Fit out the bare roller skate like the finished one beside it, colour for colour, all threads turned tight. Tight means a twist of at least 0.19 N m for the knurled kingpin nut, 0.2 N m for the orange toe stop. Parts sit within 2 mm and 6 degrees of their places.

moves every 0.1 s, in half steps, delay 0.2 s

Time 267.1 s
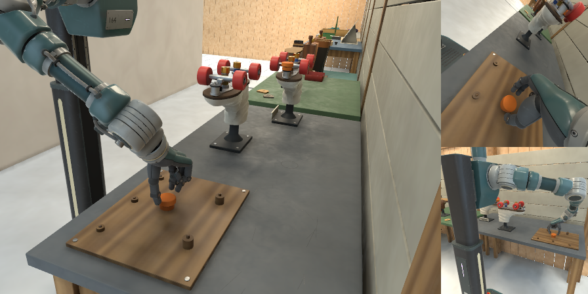C523 R478603411500600500544500590050t514514624i524579625m506579625r490540566l478539559e408508409

hold
hold
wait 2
Rt501505500i500495500m500495500
hold
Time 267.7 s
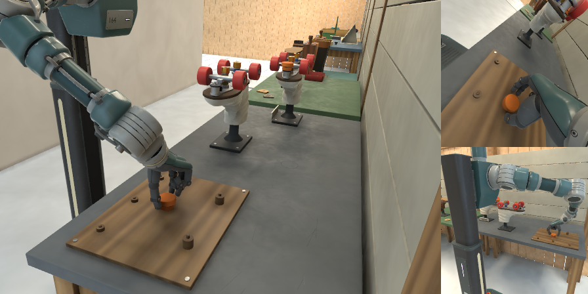C523 R479604411500600500544500590050t514514624i524579625m506579625r490540566l478539559e408509409

Rt500505500i500495500m500495500
Rt500504500i500495500m500495500
Rt500504500i500496500
hold
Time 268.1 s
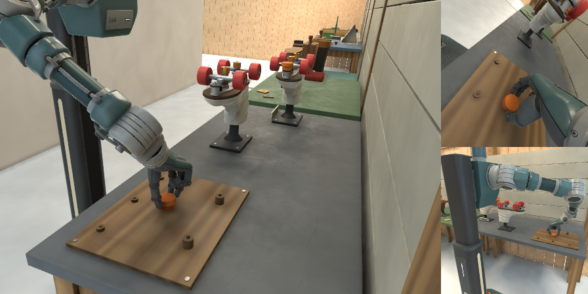C523 R479604411500600500544500590039t515519624i524573625m506573625r490540566l478539559e408509409

Rt500506499i499497499m500497499
Rt502522495i499489498m500490497r500500498l500501498
Rt503536487i498482495m499483493r500500497l501500497
Rl501501497
R498496504t503531489m499484494r500500497l501501497
R498490504t503525493i498486497m500486496r500500497
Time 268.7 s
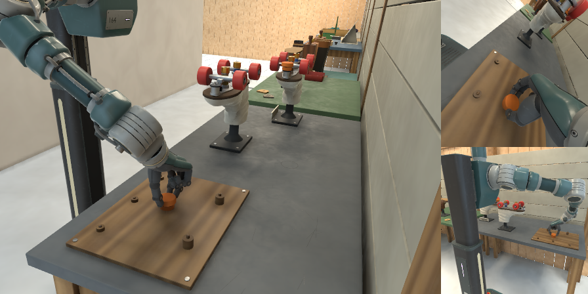C523 R479604411500600500544500590032t515524624i524570625m505571625r490540564l479539557e408509409

R499484502t502520495i498489498m501489497r500500497l500500498
R499478502t501514497i499491498m501492498r500500497l500500498
R499468502t500510498i499493498m500494498l500500498
R500450504499498502500t500508499i499495499m500495499r500501497l500501498
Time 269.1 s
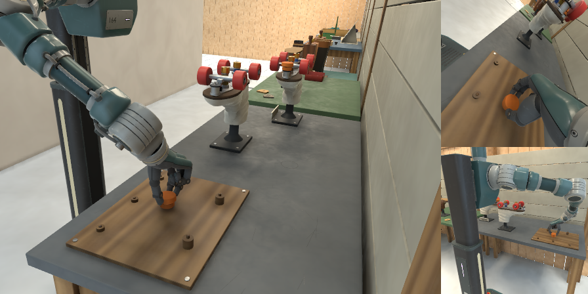C523 R479602411500600500544500590033t515522624i524570625m506570625r490540560l479540554e407508408

R503430515t501506499i499497499m500497499l500501498
R508414532500494500500t501505499l500501499e483460493
R513406548500492500500t501505499i500498500m500498500r499502500l500500501
R518404555500490500500t500507499i500497500r499501501
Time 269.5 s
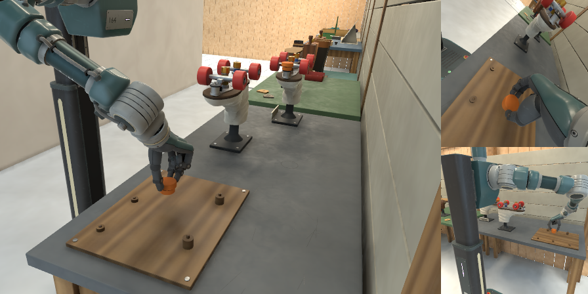C523 R479589413500600500543500590034t515521624i524570625m506570625r490541557l478541552e403502407

R521404559500490500500t501512498i499495499m500495499
R519404558500490500500t501514498i499493499m500493498r500501499l500500499
R518404559500492500500t501511498i499494499m500494498
R518404559500492500500t501510498r500501498l500501498e510472498
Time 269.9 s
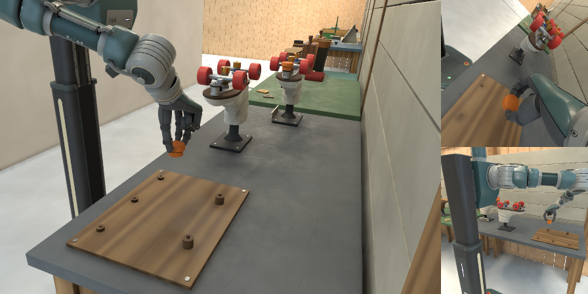C523 R484570424500600500536500593034t515522624i524570625m506571626r490542558l478541553e401496407

R520404560502490501500t500507499i499495499m500495499e517472502
R520404560502490501500t500506499i499496499m500496499r500500501l501500500e521470502
R520406560500490500500t500505499i500497499m500497499l501499502
R518404559500490500500t500504499m500498499r500499503l501499503
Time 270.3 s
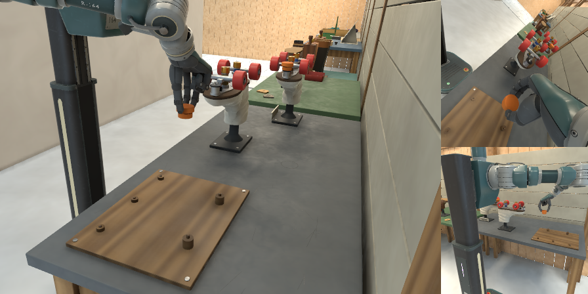C523 R488551435500600500530500595034t515521625i524570626m506570626r490543557l478542551e404490407

R520412565500490500500i500498500r500499503l500499503
R526422575500488500500t501507499i499497500m500497499r500499503
R530442588500486500500t501511498i499495499m500495499r500500501e561472514
R534466597502484501500t501513498i499494499r500501498l500501498e569474519
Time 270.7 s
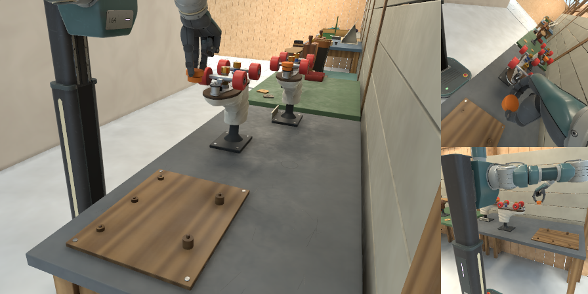C523 R493533448500600499523501597035t515520624i524570626m506570625r490541560l478540555e411485408

R534490602502482501500t501512498l501501498
R534504597500482500500t501510498i499495499r500501497l501501498
R528514583500486500500t501508499i499496499m500496499l500501498
R520522560500492500500t500506499i500497499l500500499
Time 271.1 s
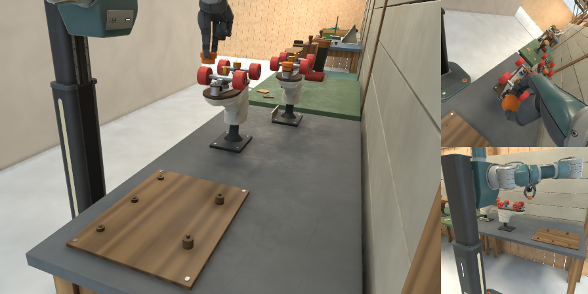C523 R500530467500600500511500599034t515521624i524570626m506570626r490542558l479541553e426481412

R509524534501496498500t500505499m500497499r500499501l500499501
R503518515501498498500t500504499r500499502l501499502
R500510504t500505499r500499503l501499503e502500501
R499504502t501509499i499496500m500496499r500500501l500500501
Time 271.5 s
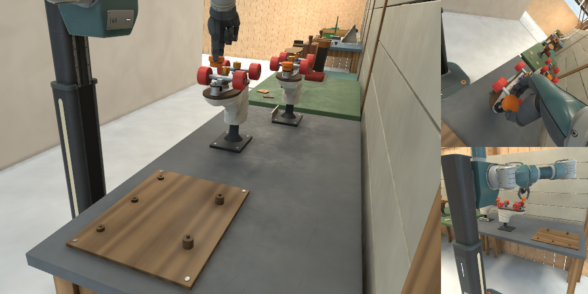C523 R503534475500600500507500600034t515520624i524570625m506570626r490542558l478541553e433483414

Rt501513498i499495499m500495498r500500499l500500499
Rt501514498i499494499m500494498r500501497
Rt501511498i499495499m500495498l500501498
Rt501508499i499496499m500496499
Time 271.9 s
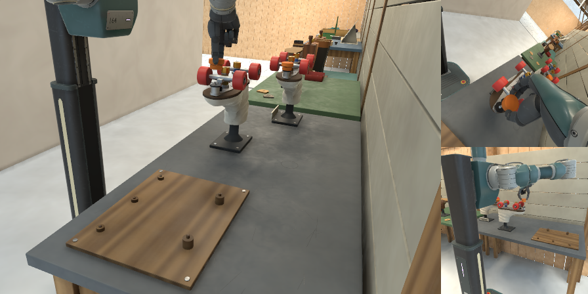C523 R503535475500600500507500600033t515521624i524570626m506570625r490542559l478540553e433482414

Rt500506499i499497499m500497499
Rt500505499r500499501l501500501
Rt500504499i500498499m500498499r500499503l501499502
Rt500506499m500497499l501499503
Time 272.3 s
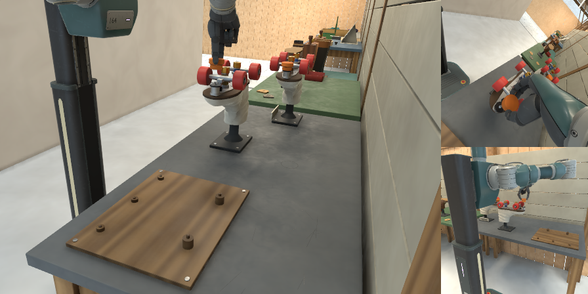C523 R503535475500600500507500600034t515521624i524570625m506570625r490542557l478541552e433482414

Rt501510499i500496500m500496499l500499501
Rt501514497i499494499m500494498r499500499l500500499
Rt501517496i499492498m500492497r499501498
R498506504t501513497i499493498m500493498r500501497l500501498
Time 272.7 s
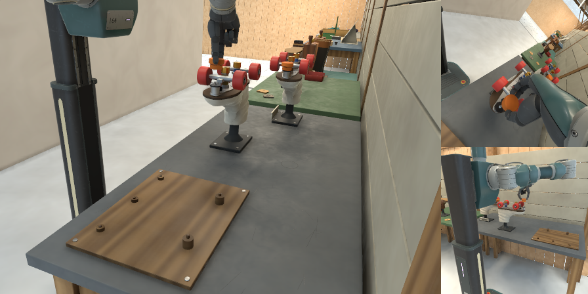C523 R503535475500600500507500600034t515521624i524570626m506570625r490541560l479540554e433482414

R497518505t501511498i499494499m500494498
R497528505499500497500t501510498i499495499r500501498l500501498
R500532504
R500530504m500495499
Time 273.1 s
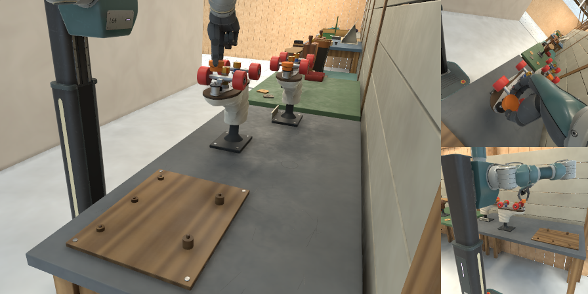C523 R503538475500600500507500600033t515521624i524570625m506570625r490542557l478541552e433484414

R498526504
R498520504
R498514504
R498508504
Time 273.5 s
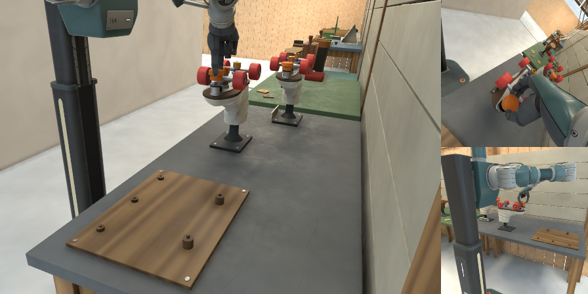C523 R503543475501600500507500600034t515521624i524570625m506570625r490543556l478542551e433486414

R498508504
R498506504
hold
hold
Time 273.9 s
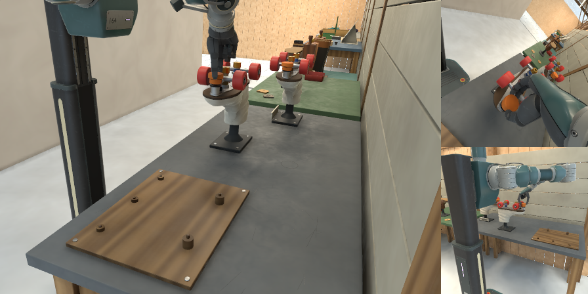C523 R503545475501600500507500600034t515521624i524569625m506569625r490543556l478542551e433487414

R499504502499502502500t501519496i499492499m500492498l501500501
R499504502499506502500t502528492i499488497m499488496
R499504502499514502500e495496497
R499504502499528502500t502526493
R499504502500556500500t502524494i498490498m500490497l500500499
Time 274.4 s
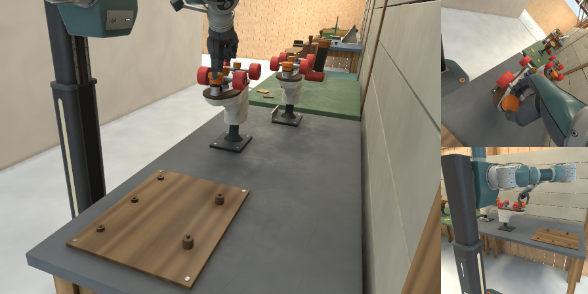C523 R503545475500600500511500599032t515522624i524569625m506569625r490543557l479542552e432487414

R499504502500582500500t502522495i498491498m500491497r500500499e449466484
R499504502500590500500t502520495i498492498m500492497
R499504502500582500500t502517496i499493498m500493497
R499504502502576501500t502515497i499493499m500493498e478462499
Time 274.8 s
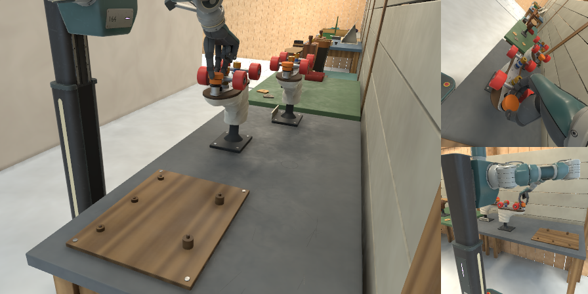C523 R503545475500600499556501583032t515522624i524569625m506569625r490543556l478542551e425481412

R498504504502572501500t502516497
R497504505500574500500t502520495i499491498m500491497e497492501
R497504505500574500500
R498504504500578500500t503519496m500491498
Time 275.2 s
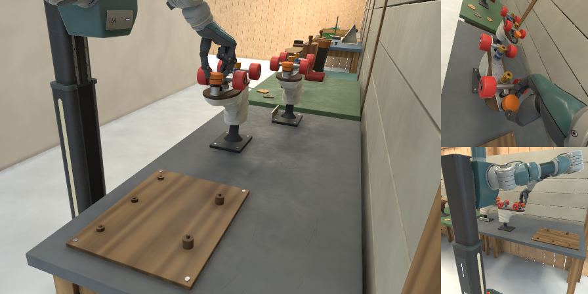C523 R503545475499600500589501546033t514522624i524569625m506570625r490543556l478542551e422475412

R498504504500588500500
R498504504500600500500t504519496
R498504504500610500500
R497504505500616500500t504518496e601492553
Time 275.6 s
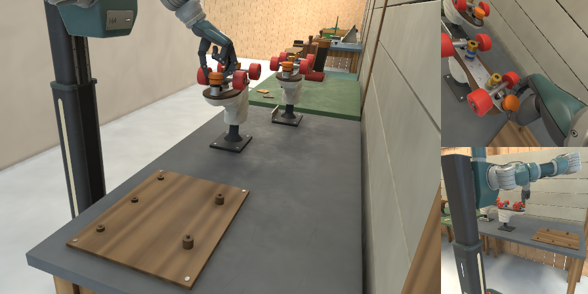C523 R504545475500600500599500488032t514522624i524569625m506570625r490543556l478542551e429476414

R497504505500620500500
R497504505500622500500t504517496i498492498m500491497e600500571
R497504505501622503500e588492574
R496506507501622503500e577458586
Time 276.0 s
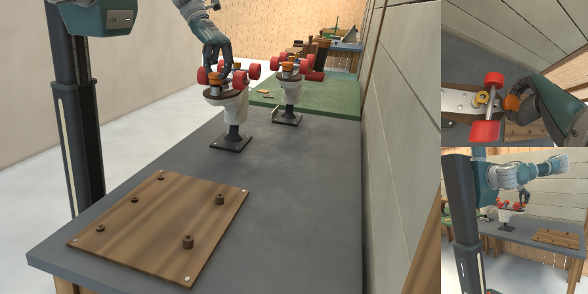C523 R504545475501600500560500420033t514522624i524570625m506570625r490543556l478542551e448475425

R496504507499622502500t504518496i499490498e563438590
R496504507499620502500t504521495i499488498m499489497e547442582
R499504506502606501500t504524494i498486497m499487496e532460564
R498506508502582501500t503522494e521446568
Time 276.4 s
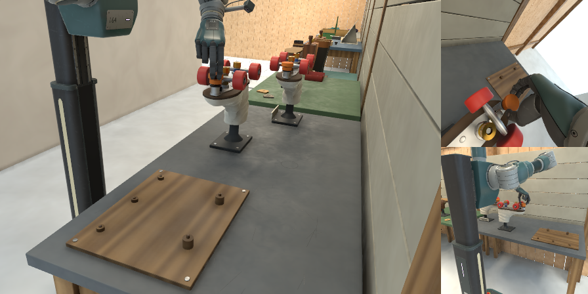C523 R503545475500600499481499402032t516523624i524571626m506571625r490543556l478542551e461465441

R498504508502558501500t502520495i498487497m500488497e511430574
R499504506500538500500t501518495m500489497e507436572
R499504506501522498500t500517496i499488497m500490497e503464545
R499504506503510499500t500516496
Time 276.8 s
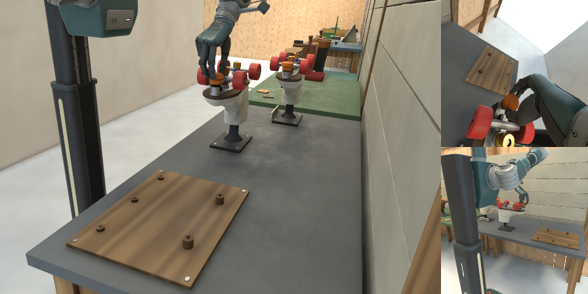C523 R503544474500600499440499420032t517523624i524571626m506570625r490543556l478542551e464453455

Ri498489497
Rm500491498
Rt500517496
Rt500512498i499493499m500494499
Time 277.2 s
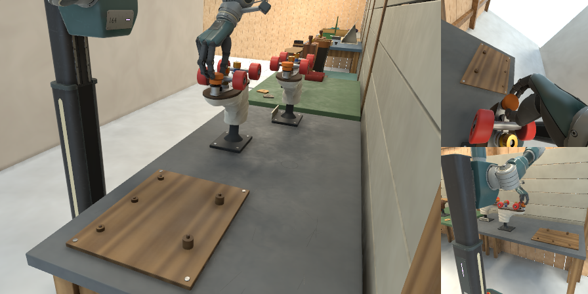C523 R503544474500600500437500422033t516523624i524571625m506570625r490543556l478542551e464451457

R499504506500498500500t500503500i500498500m500498500
R499502506500496500500t500499500i500501500m500500499
R499500506500490500500t500498500i500501500m500501500e499508488
R498498504500474500500t500498500i500501500m500502500e496516473
R499498502500440500500t500497500i500501500m500502500e487514461
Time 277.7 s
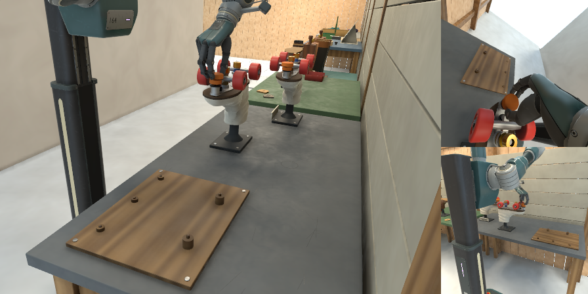C523 R503544475500600499439499421036t517521624i524573626m506572625r490543556l478542551e464451457

R499498502500408500500t499495500i500505500m500505500r500499502l500499501
R498496504500394500500m500505500r500497503l501498505
R498496504498392499500i500503500r500498506l500499504
R498498504499392497500t499499500m500501500r500499504l501498504e455504435
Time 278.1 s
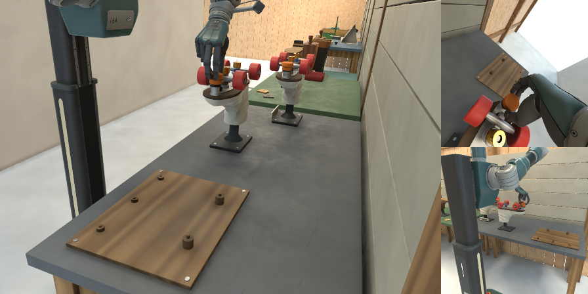C523 R504544475499600500489500401045t516517624i524577626m506577625r490542558l478540552e460451450

R499500502498392499500l500499504
R499500502500392500500r500500502l501499504e436528412
R499498502500392500500r500500502l500501503e423544402
R499498502499392497500r500500502l501500502e411558399
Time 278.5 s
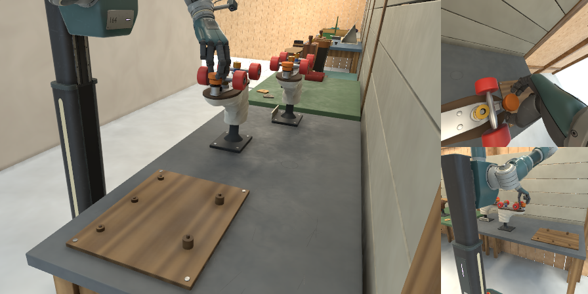C523 R503544475499600500560500420047t515516624i524578626m506578625r490540562l478539558e449452436

R500498500499392497500r500500502l500500501e405566406
R499500502498394499500r500500502
R500498500500400500500r500500502
R502498501500412500500
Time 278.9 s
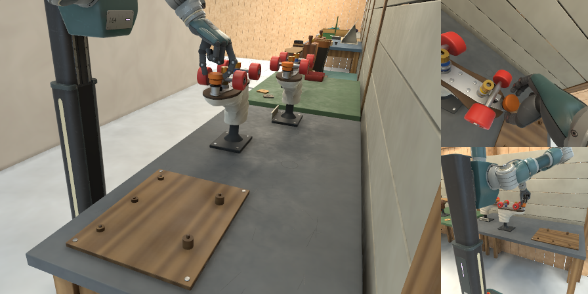C523 R503544475499600499599501483047t515516624i524578626m506578625r490540565l478539559e431463419

R502498501501426498500
R501500503501434498500
R500500500500436500500e486518488
R502498501500438500500e490548481
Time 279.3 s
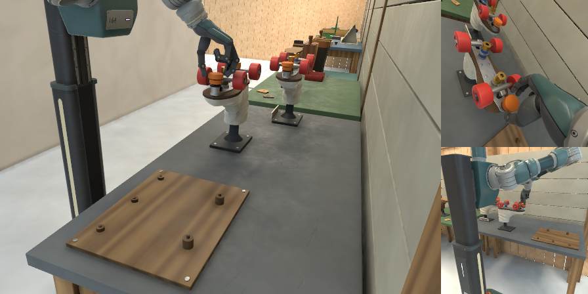C523 R503544475499600500593501537047t515516624i524578626m506578625r490540566l478539559e423465415

R502498501501438498500e494576477
R499500502498432499500e503586481
R497500501498420499500e519596490
R496502503497410501500
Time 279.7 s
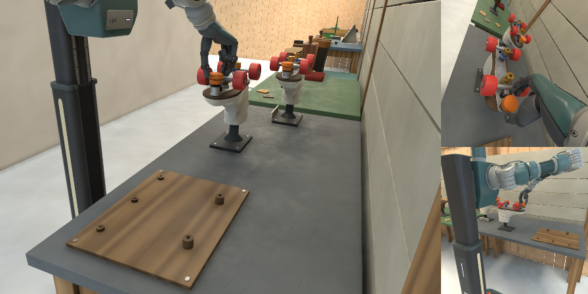C523 R504544475500600500568500573047t515516624i524578626m506578625r490540566l478539559e423476412

R498500504500400500500
R500498504500398500500
R500498504500410500500
R498500504498428499500
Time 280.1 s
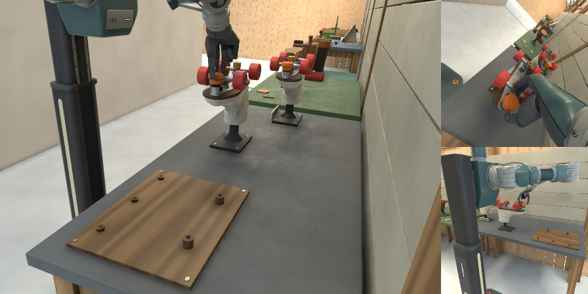C523 R503544475500600500509500600047t515516624i524578626m506578625r490540566l478539559e433488414

R496504503498450499500
R496508503500468500500
R499508502500484500500
R499504502
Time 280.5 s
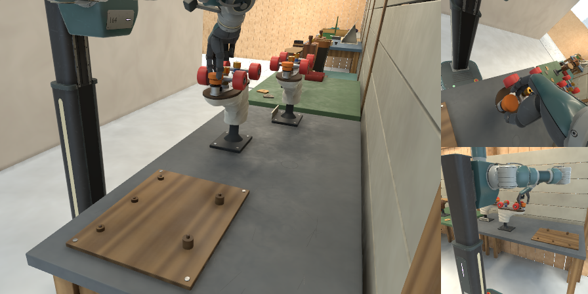C523 R503545475500600500470500595047t515516624i524578626m506578625r490540566l478539559e441491418

hold
Re504492502
hold
hold
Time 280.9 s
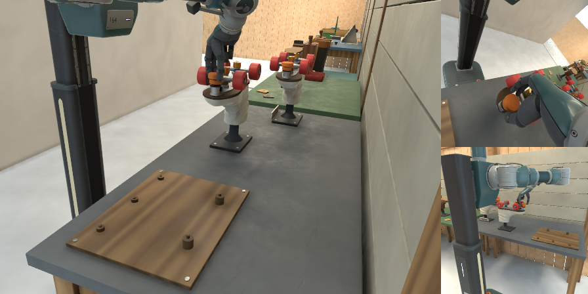C523 R503546475500600500468500595047t515516624i524578626m506578625r490540566l478539559e442491419

hold
Rt500505500i499494500m500495500
hold
R498500504500502500500t500505500i500494500m500495500
R498500504500506500500t500504500i500495500m500495500
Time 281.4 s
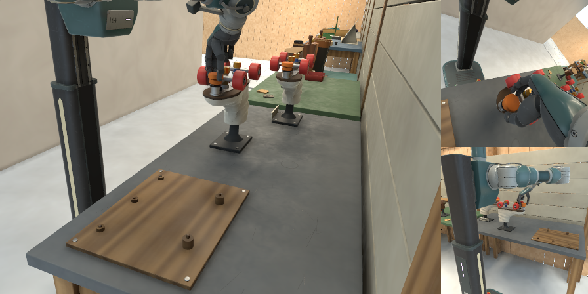C523 R503545475500600500468500595040t515519624i524574626m506574625r490540566l478539559e442490419

R498498504500516500500t500507499i500495499m500497499
R499498502500530500500t502525494i499488497m500490497r500500498l501501498
R499498502500564500500t504539485i498481494m500483493r500500497
R499498502500594500500t505539485l501501497e430488465
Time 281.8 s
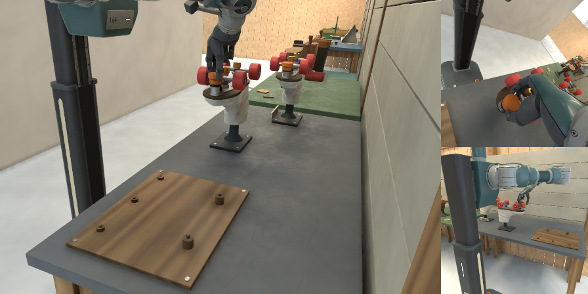C523 R503545475500600500478500598034t514521624i524571626m506571625r490540565l479539559e440490417

R498498504501606498500t505536486i497480494m499483494r500500497
R498498504501604498500t505532489i497482495m499484495r500500497l500500498e433462476
R498498504500596500500t505527492i497485496m499487496l500500498
R500498504500584500500t504520495i498488497m500490497r500500497l500500498
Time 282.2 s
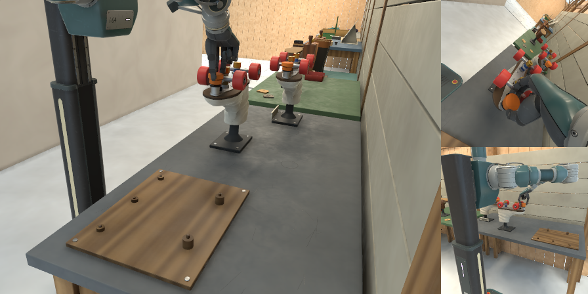C523 R503546475500600500544500590032t514523624i525571625m506571625r490540562l479540556e426486411

R500498504500578500500t504515497i498490498m500493498l500501498e480464499
R498498504500574500500t503510498i499493499m500496499r500501497l500501498e493460505
R498500504500574500500t503508499i499494499m500497499l500501498
R498500504500572500500l500501498
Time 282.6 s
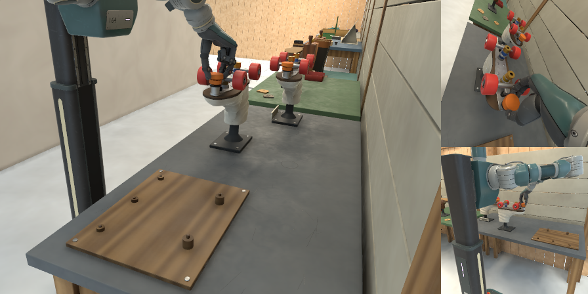C523 R503546475499600500585501553034t515522624i524571626m506570625r490541559l478541553e421478411

R498500504500576500500t503512498i499493499m500495499r499501499
R498500504500586500500t504515497i498491498m500493498e543496516
R500500504500598500500t504516497r500501499
R500500504498608499500t504515497r500501499
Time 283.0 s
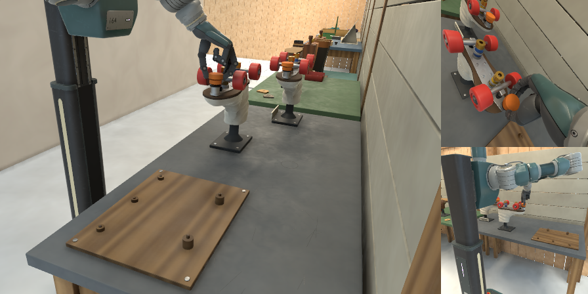C523 R503545475500600501600500502034t515522625i524571626m506571625r490542557l478542552e426476413

R500500504499616502500e602488556
R500500504499620502500
R500500504499622502500
R499500506499622502500e589492576
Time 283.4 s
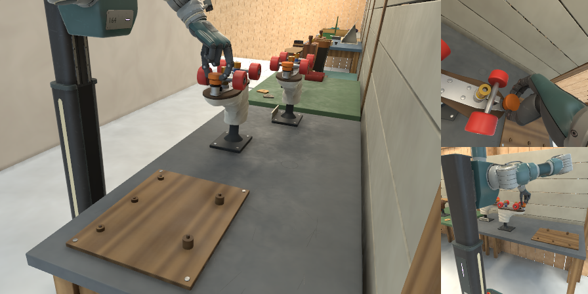C523 R503545475500600501573501432034t515522625i523571626m506571625r490543556l478542551e444474422

R499500506498620504500e576452588
R499500506498620504500e560434588
R497500505499618502500e545446578
R497500505499600502500e530464559
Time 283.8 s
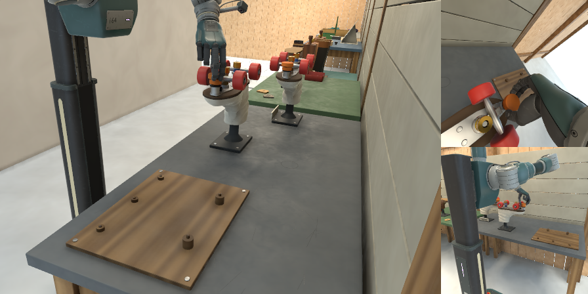C523 R503545474500600500499500400034t515522625i523571626m506571625r490543556l478542551e459468438

R499500506501574503500i499489497e520462551
R499500506501552503500t503515496e512436567
R499500506502538501500t503516496e507430572
R501498507500524500500t503519496i498488498m500492498e504452556
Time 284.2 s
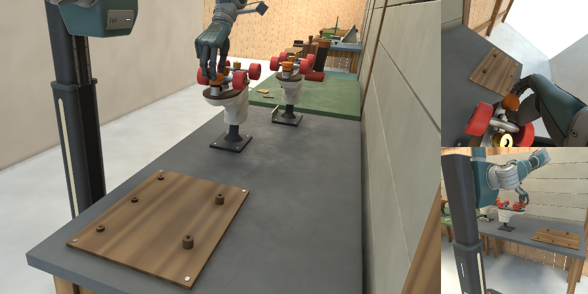C523 R503545474500600500446500416034t516522625i524571625m506571625r490543556l478542551e464458450

R500500504500512500500t502522494i498486497m500490497
R500500504t502523493i498484496m500489496
Rt502521494i498485496m500489497
Rt502520495i498486497m500490497
